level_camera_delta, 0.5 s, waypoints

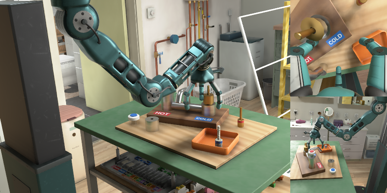R 196 509 1373, 0 100 0, -10 0 -100, 120, tips 0 -67 153, 59 34 153, -60 35 153. Base. Camera 631, -2 32 95, 100 6 0

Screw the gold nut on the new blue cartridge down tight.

R517500523500501500505t500494498i500500500m500500500 B500500500
